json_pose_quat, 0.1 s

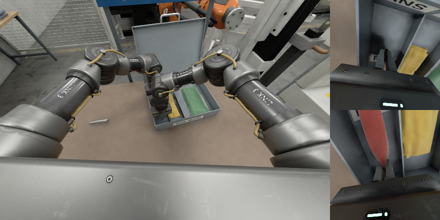R 452 35 859, 0 0 -100, 31 -95 0, 6. L 606 89 859, 0 0 -100, 31 -95 0, 7. Base. Head 2 58. Camera 120 3 1492, 53 2 -85, 4 -100 0
{"right": {"position": [0.452, 0.035, 0.859], "rotation": [0.001, 0.987, 0.158, 0.002], "gripper": 0.006}, "left": {"position": [0.606, 0.089, 0.859], "rotation": [0.000, -0.988, -0.156, -0.001], "gripper": 0.007}, "base": [0.000, 0.000, 0.000], "head": [0.036, 1.013]}

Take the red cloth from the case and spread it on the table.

{"right": {"position": [0.452, 0.034, 0.871], "gripper": 0.007}, "left": {"position": [0.607, 0.090, 0.871]}, "head": [0.038, 1.013]}
